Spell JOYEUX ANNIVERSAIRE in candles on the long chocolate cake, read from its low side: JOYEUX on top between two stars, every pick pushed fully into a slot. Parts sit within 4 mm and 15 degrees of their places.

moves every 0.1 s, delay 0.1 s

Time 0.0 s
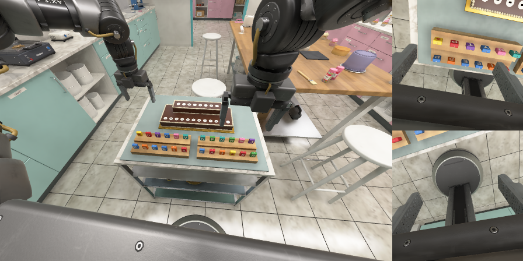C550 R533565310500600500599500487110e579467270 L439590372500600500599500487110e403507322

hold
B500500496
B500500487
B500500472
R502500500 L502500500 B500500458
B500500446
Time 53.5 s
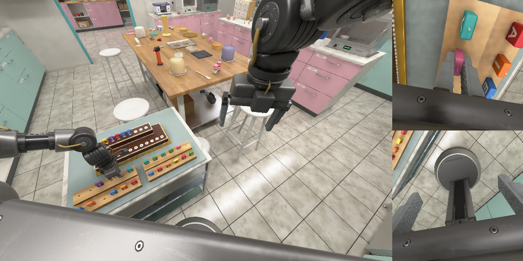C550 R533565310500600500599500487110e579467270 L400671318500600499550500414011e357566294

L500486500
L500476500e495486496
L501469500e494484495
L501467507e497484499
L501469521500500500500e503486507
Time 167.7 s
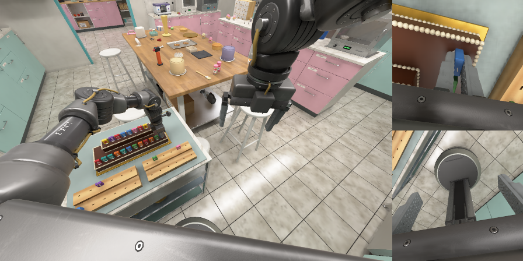C550 R533565310500600500599500487110e579467270 L444669382500600501550500414011e417569336

L500501500499500500518
hold
hold
L500500500
hold
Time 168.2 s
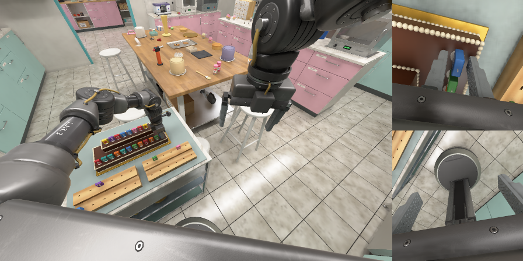C550 R533565310500600500599500487110e579467270 L444670382500600500550499414029e418570336

hold
L500492500
L500480500
L501467500
L502460500
L505455500e493469502
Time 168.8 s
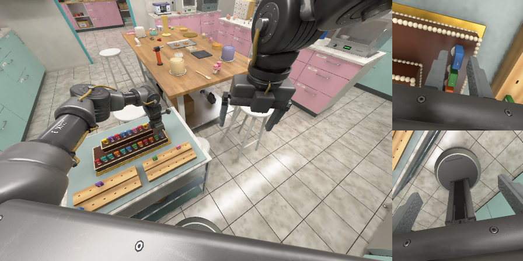C550 R533565310500600500599500487110e579467270 L444665382501600500550500414029e415566336

L509453500e497468502
L514452500e502468501
L521453500e510465503
L528456500500500500500e516465504
Re500500500 L533460500e525464504
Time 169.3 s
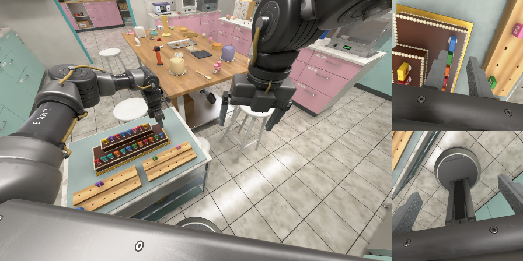C550 R533565310500600500599500487110e580467270 L449641382501600500550500414029e414551337

L534468500e527473503
L531477500e525481502
L522485499e519491502
L511493500
hold
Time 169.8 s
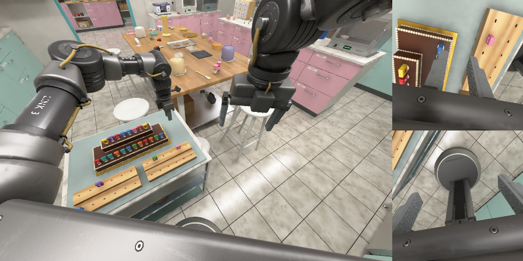C550 R533565310500600500599500487110e579466270 L463628383500600500550500414029e425539339

hold
hold
hold
hold
hold
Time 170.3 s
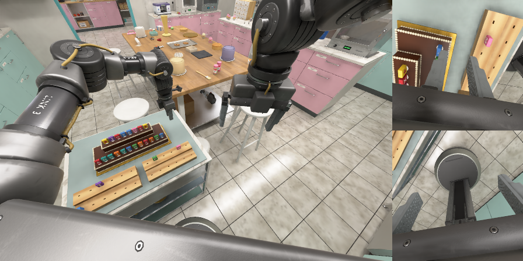C550 R533565310500600500599500487110e580467270 L464627382500600500550500414029e426539339

hold
hold
hold
hold
hold
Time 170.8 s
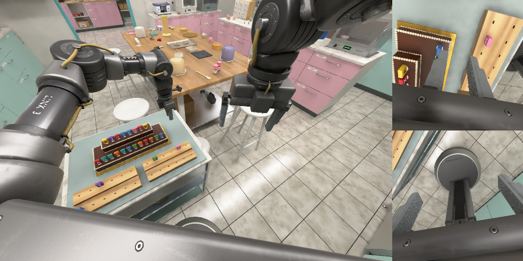C550 R533565310500600500599500487110e579467270 L464627382500600500550500414029e425539339

hold
hold
hold
